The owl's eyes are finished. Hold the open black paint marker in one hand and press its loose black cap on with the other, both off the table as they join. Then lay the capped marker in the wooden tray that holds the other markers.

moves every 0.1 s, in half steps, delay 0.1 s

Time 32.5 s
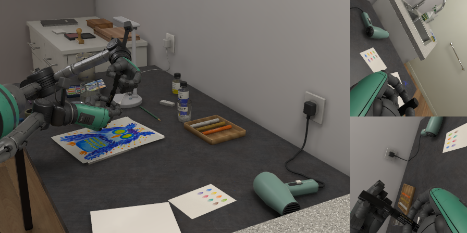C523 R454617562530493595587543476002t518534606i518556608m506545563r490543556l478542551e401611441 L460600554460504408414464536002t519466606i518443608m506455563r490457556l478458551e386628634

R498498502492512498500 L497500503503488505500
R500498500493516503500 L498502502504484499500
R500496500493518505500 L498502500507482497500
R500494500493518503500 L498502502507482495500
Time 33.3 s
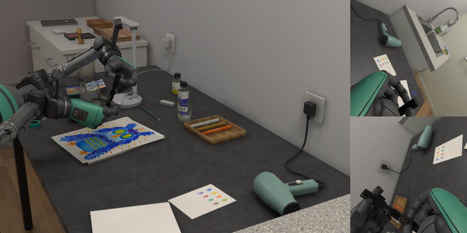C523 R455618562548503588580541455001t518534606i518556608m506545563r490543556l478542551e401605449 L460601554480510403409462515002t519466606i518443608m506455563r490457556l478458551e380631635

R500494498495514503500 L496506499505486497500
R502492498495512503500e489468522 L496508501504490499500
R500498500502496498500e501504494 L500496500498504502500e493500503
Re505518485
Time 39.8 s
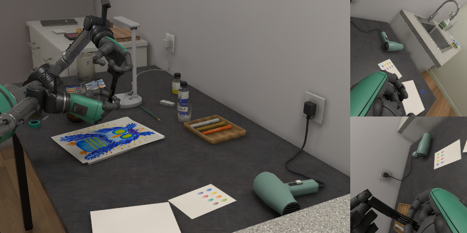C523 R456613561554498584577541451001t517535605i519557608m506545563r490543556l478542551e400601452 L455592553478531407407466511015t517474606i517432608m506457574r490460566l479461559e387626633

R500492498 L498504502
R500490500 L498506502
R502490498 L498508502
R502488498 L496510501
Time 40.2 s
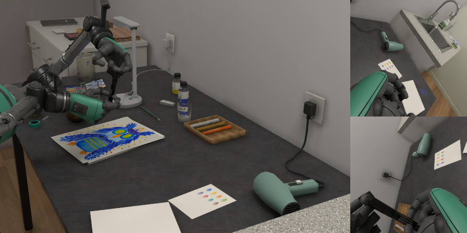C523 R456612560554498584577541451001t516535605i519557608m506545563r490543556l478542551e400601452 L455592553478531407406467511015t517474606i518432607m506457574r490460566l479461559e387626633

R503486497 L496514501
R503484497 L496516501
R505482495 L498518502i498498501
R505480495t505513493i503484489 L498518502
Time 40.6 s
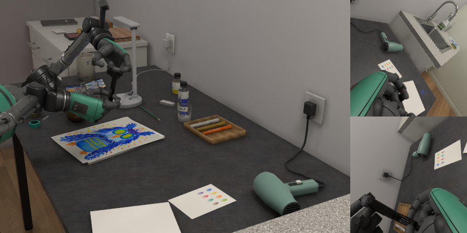C523 R456612560554499584577541452000t515535605i519557608m506545563r490543556l478542551e400601451 L454593553478531407406468511014t517474606i519434607m506457574r490460566l479461559e386627634

R507476495 L496520501
R508474493 L496522501i497496502
R508472493 L496524501i497495503
R508472492 L496526501i496495503
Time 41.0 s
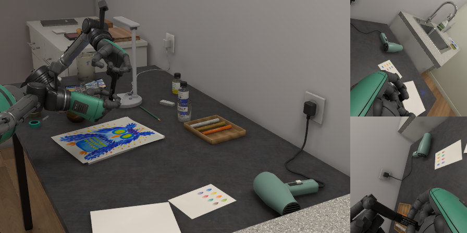C523 R457612560553499584577541452000t512536605i518557608m506545563r490543556l478542551e400601451 L454594554479531407406469511013t517474606i519434606m506457574r490460566l479461559e385628634

Li496494503
Li495495503
R503482495 Li495495502
Li495495502
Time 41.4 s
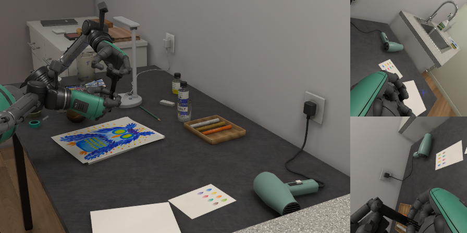C523 R457610560554498584577541452000t512536605i518557609m506545563r490543556l478542551e400600451 L454595554479531407406469511014t517474606i518433607m506457574r490460566l479461559e384628634

L498514500i495495502
R505486495 L498510498i495495502
R503490497 L501504496i495494502
R500494498 L501500496i495494502
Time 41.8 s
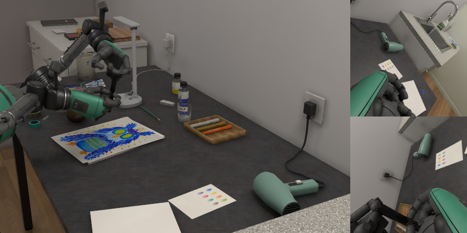C523 R457611560554498584577541452000t513535605i518557609m506545563r490543556l478542551e400601451 L454594554478531407406468512015t517474606i517432608m506457574r490460566l479461559e385628634

R500498498 L503496497
R500500500t505514492 L505492497510502502500
L509490498519506498500i496499501
L513492497530510492500i497501500
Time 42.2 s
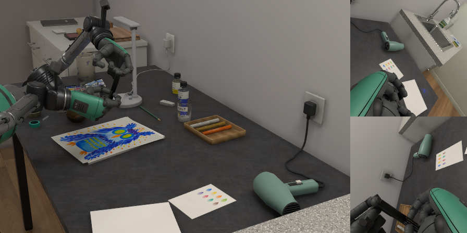C523 R457610560554498584577541451001t516535606i518557608m506545563r490543556l478542551e400601451 L455593553476537410406467511017t517474606i516427610m506457574r490460566l479461559e389624633

R498500500 L517494498537512490500i500504498
L517498498539514488500i501505498
L516498500537512490500i501504498
L513500499533510491500
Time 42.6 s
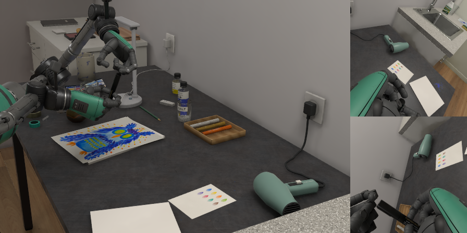C523 R457610560554498584577541451001t516535606i518557608m506545563r490543556l478542551e400600451 L458593554473557423405471512015t517474606i517431608m506457574r490460566l479461559e395618629

L508500500526508493500
L504500499
Rt502514492 L502498500505502497500
hold
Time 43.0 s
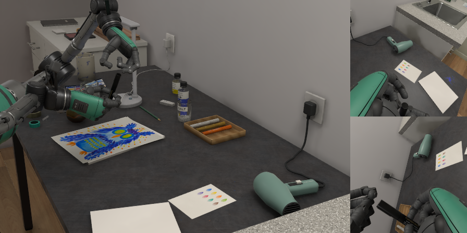C523 R457611560554498584577541451001t516535606i518557608m506545563r490543556l478542551e400600451 L460594554472569434405473512015t517474606i517432608m506457574r490460566l479461559e400613626

hold
hold
hold
L500512500503498507500
L502526500503498513500
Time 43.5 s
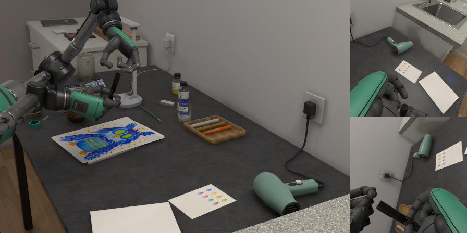C523 R457611560554498584577541451001t515535605i518557608m506545563r490543556l478542551e400600451 L460594554472570434404473513015t517474606i517432608m506457574r490460566l479461559e400613626

L497536503503500513500
L492538507
L490534508502500502500
L490528506
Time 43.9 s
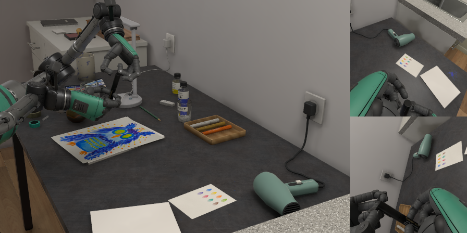C523 R457611560554498584577541451001t515535605i518557608m506545563r490543556l478542551e400601451 L459600555467569435407466512015t517474606i517432608m506457574r490460566l479461559e399615627

L493516503
hold
hold
Rt501514492
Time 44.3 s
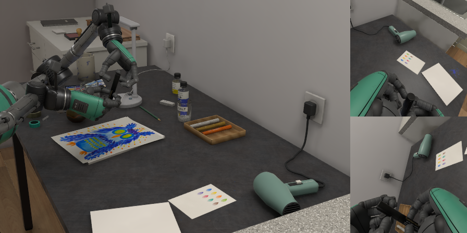C523 R457611560554498584577541451001t515535605i518557608m506545563r490543556l478542551e400600451 L458604555467569435407466511015t517474606i517432608m506457574r490460566l479461559e397617628

hold
hold
Lt500499500i500503500
Lt500497500i500505500
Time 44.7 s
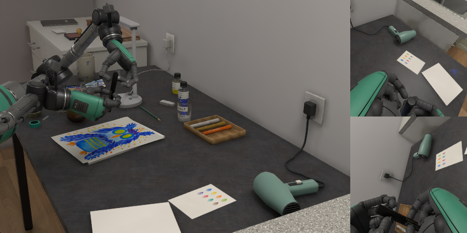C523 R457611560554498584577541451000t513535605i518557609m506545563r490543556l478542551e400600451 L458604555467569435407466511015t517474606i517432608m506457574r490460566l479461559e397617628

Lt500497500
Lt500497500i501505500
Lt500502500i501505500
Li501505500
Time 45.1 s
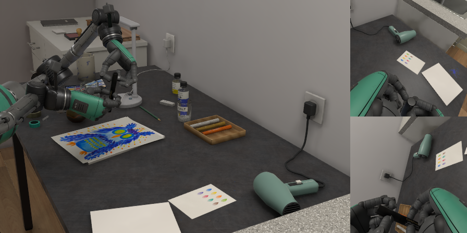C523 R457611560554498584577541451000t513536605i518557609m506545563r490543556l478542551e400600451 L458604555467569435407466511010t517472607i518437608m506457574r490460566l479461559e397617628

Li500505500
Li500505500
Li500505500
Li501505500
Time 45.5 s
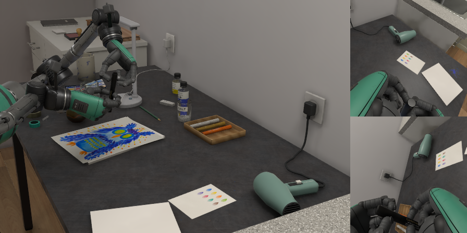C523 R457611560554498584577541451000t513536605i518557609m506545563r490543556l478542551e400600451 L458604555467569435407466511009t517474607i518443608m506457574r490460566l479461559e397617628

Lt500499500i500501500
Lt500493497i501505496m500500499r500500498l500500499
Lt501488495i502509493m500500497r500500497l501500497
Lt501491497i502508495
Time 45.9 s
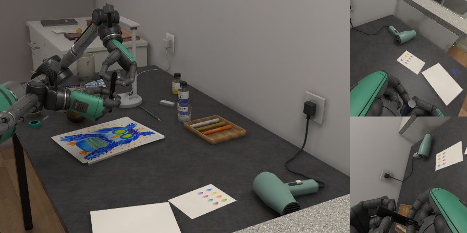C523 R457611560554498584577541451000t512536605i518557609m506545563r490543556l478542551e400600451 L458604555467569435407466511006t517473606i519446608m506457574r490460566l479461559e397617628

Lt501493497i502510495m500500497r500500497
Lt500497499i500508496m500500497r500500497l501500497
Lm500500497
Li502509495m500500497r500500497
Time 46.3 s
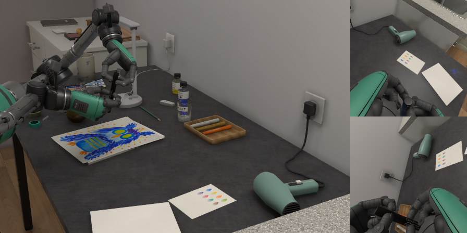C523 R457611560554498584577541451000t513536605i518557609m506545563r490543556l478542551e400600451 L458604555467569435407466511001t518467606i519446608m507457570r490460562l479461556e397617628

Lm500500497r500499497l500500498
hold
Lm500500497r500499497l500499498
L500496500
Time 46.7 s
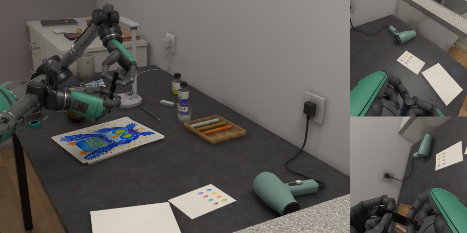C523 R457611560554498584577541451000t513536605i518557609m506545563r490543556l478542551e400601451 L458604555467569435407466511001t518467606i520446608m507457566r490460559l479461553e397617628

L502494498
Lm500499498r500499499l500499499
hold
Lt501495497i501511494
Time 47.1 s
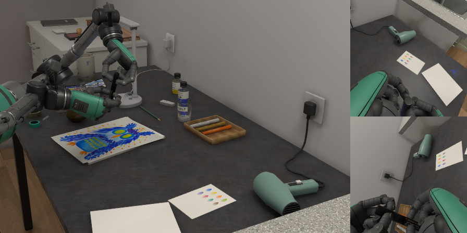C523 R457610560554498584577541451000t513536605i518557609m506545563r490543556l478542551e400600451 L458604555467569435407466511002t518467606i520446608m507456563r490459557l479459551e398616628

Lt501494496i501512492r499499499l500499500
Lt501492495i502513491m500499500
Rt503509495i503488492 Lt501490494i502516489r500499499
R500498500t502506497i502490494 Lt502489493i503517488
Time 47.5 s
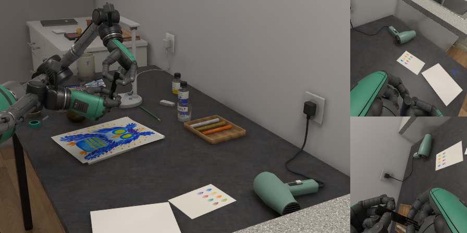C523 R457610560554498584577541451000t513535605i518557609m506545563r490543556l478542551e400600451 L458604555467569435407466511001t518466606i519446608m507455563r490458556l478458551e398616628

Rt502504498i502492495
Rt502502499i501494496
R500498498i501495497 Lt501494496i503513492r499499499l500500499
Rt503501499i501496497m500500501l501499501 Lt500497498i502510494m500500499
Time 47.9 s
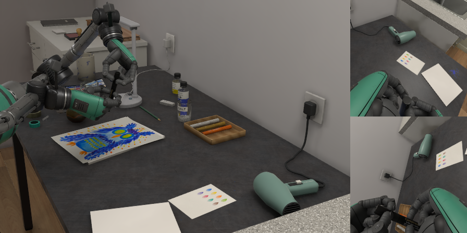C523 R457610560554498584577541451002t514535606i518557609m506545563r490543556l478542551e400600451 L458604555467569435407466511000t518466605i519446608m507455563r490457556l478458551e398616628

Ri501496498m500500502r500499502l501499502 Lt501495497i503512492
Rt503500499i501497498m500499503l501499503 Lt501496497
Rm500499503r500499503 Lt500499498i501509494
Rt502501499i501496498m500499504r500499503l500499503 Lt500499499i501507496
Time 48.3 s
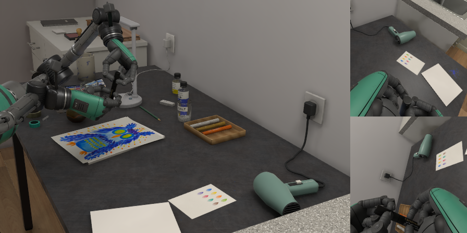C523 R457610560554498584577541451002t515534606i519557609m506544565r490542558l479541553e400600451 L458603555467569435407466511000t518466606i519446608m507455562r489457555l478458550e398616628

Rt502507497i501492495 Lt500499500i501503499
Rt502512494i502487492m500501500r500499500l501500500 Lt500499500i500500501
Rt503515492i503484490m500500497r500501498l501501498 Lt500501500i500499500
Rt503516492i503483490 Lt500502499i500499499
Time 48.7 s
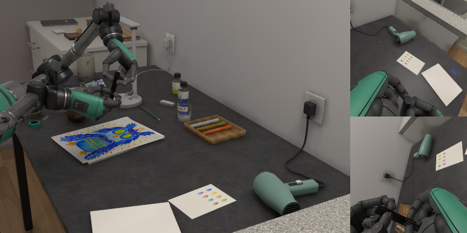C523 R457610560554498584577541451001t515535605i519557608m506544568r490541560l479540554e400600451 L458603555467569435407466511002t518467607i519444610m507455562r489457555l478458550e398616628

Rm500500497r500501497l500501498 Lt500503500i500499498
Rm500501498l500501498 Lt500506501i499494499m500501502r500501501l500501501
Rm500501498r500501498 Lt499510500i498488498m500502506r501503503l500501503
Lt499507500m500501508r500501505l501503504
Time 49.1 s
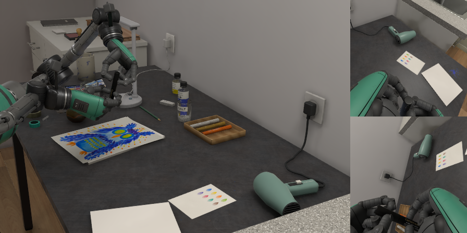C523 R457610560554498584577541451001t514535606i519556609m506545564r490542557l478542552e400600451 L458603555467569435407466511009t518471607i518440608m507455563r490457556l478459551e398616628

Lt499501500i499495500m500501508r500503505l501502506
L498498500500498500500t500497500m500500506r500501506l501501503
L498498502499484496500m500500504l501500502
L497498505499470494500i500501500r500499503l501500502
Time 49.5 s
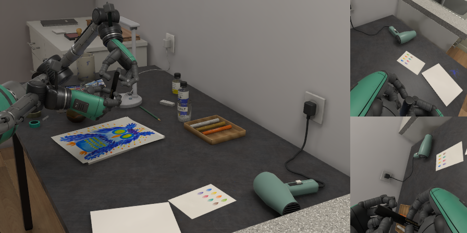C523 R457610560554498584577541451001t514535606i519556609m506545563r490543557l478542551e400600451 L458603555468569435406466510015t517475607i517432608m507457572r490460562l478461556e398616628

L496496507502458490500t500499500r500500502
L494496507502452490500m500500501r500500502l500500502
L495496505503448488500l500500502
L495496505501450488500
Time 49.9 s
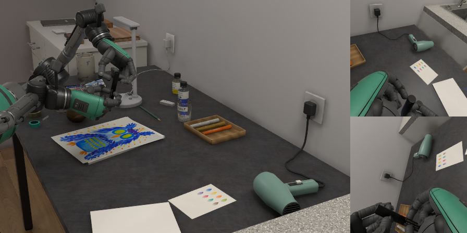C523 R457610560554498584577541451001t514535606i519556609m506545563r490543557l478542551e400600451 L459603556497571430406473477013t517473606i517433608m507457574r490460565l479461559e393620631

L495496503502454490500
L495498503502462492500
L498498500501478496500
hold
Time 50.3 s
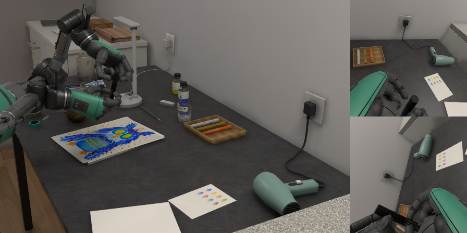C523 R457610560554498584577541451001t514535606i519556609m506545563r490543557l478542551e400600451 L459603557519571432414479454013t517473606i517433608m507457574r490460566l479461559e392620631

hold
hold
hold
Lt501495500i501505500
L498498498
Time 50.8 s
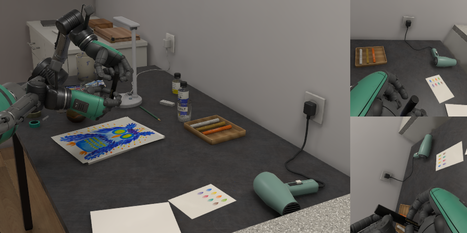C523 R457610560554498584577541451001t514535606i519556609m506545563r490543557l478542551e400600451 L459603557519571432414479453013t517473606i517433608m507457574r490460566l479461559e392620631

Lt500496500i500505500
Lt500498500i501505500
Li501505500
Lt500498500i501505500
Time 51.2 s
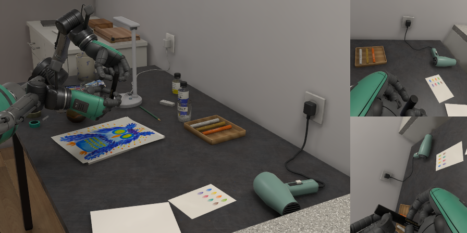C523 R457610560554498584577541451001t514535606i519556609m506545563r490543557l478542551e400600451 L459603557519571432414479453005t518468607i518439608m507457574r490460566l479461559e393620631

Lt500497500i500505500
Lt500498500i499500500
Lt501495497i501506496m500500499r500500499l500500499
Lt501490493i502511492m500500497r500500497l501500497
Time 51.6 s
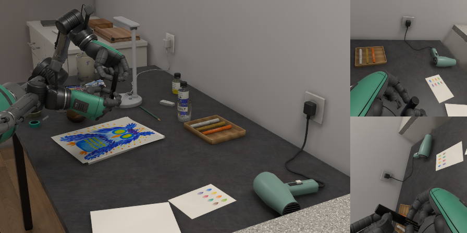C523 R457610560554498584577541451001t514535606i519556609m506545563r490543557l478542551e400600451 L459603557519571432414479453003t517467607i518442609m507457574r490460566l479461559e393620631

Lt502485491i504516489
Rt502511494i502487492m500500499r500500499 Li503515490m500500497r500500497
Rt501508496i501490494 Lt501484491i503516491m500500497r500500497l501499497
Rt501506497i501492495 Lm500500497
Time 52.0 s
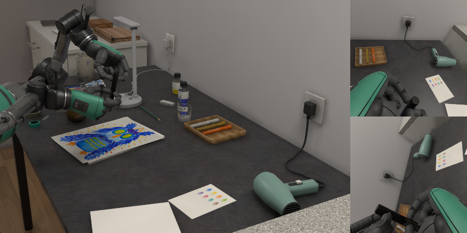C523 R457610560554498584577541451001t514535606i519556609m506545563r490543556l478542551e400600451 L459603557519571432414479453002t518467607i518442608m507457571r490460563l479461557e392620631

Rt501504498i501493496 Lm500500497r500500497
Rt502503498i501495496 Lm500500497r500500497l500500498
Ri501495497m500500501r500500501
Rt502502499i501496498m500500503r500499502l500499501 Lm500500497r500499498l500500498
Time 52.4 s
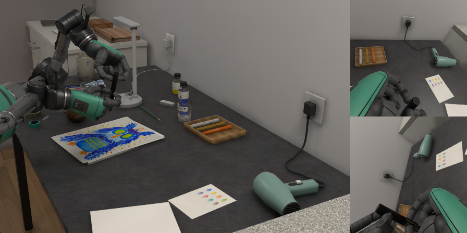C523 R457610560554498584577541451002t514534606i518557609m506545562r490543556l478542551e400600451 L459603557519571432414479453002t518467607i520443608m507456567r490460560l479460554e392620631

Ri501496498m500499504r500499503l500499502
Rt502501499m500499504l501499503
Ri500497498l500500501 Lt502484490i502516490m500499498r499499499l500499499
Rt500501500i500499500m500501499r500500499l500500499
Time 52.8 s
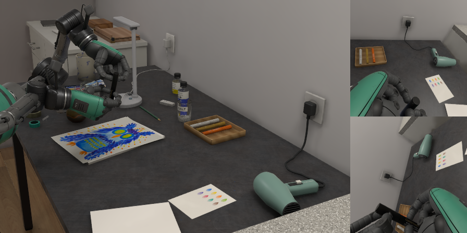C523 R457610560554498584577541451002t515534606i519557609m506544566r490542559l479541553e400600451 L459603557519571432414479453002t517467607i520443608m507456565r490459558l479460552e393620631

Rt499500500i500501500m500500498
R500498500t500499500i500501500m500500498 Lm500499499r500499499l500499499
Rt500497501i500502500m500500499
Rt501496501i500503500
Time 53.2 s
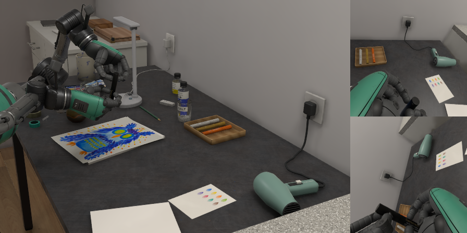C523 R457610560554498584577541451003t514533606i518558609m506544565r490542558l478541552e400600451 L459603557519571432414479453003t517467607i519442609m507455563r490458557l478459551e393620631

Rt501494500i499507500m500500501r500500501l500500501
Rt501489500i499511499m500499505r500500503l501499504
Rt501485500i498515499m500499507r500499504l500499503
Rt500486503i498515500m500500506
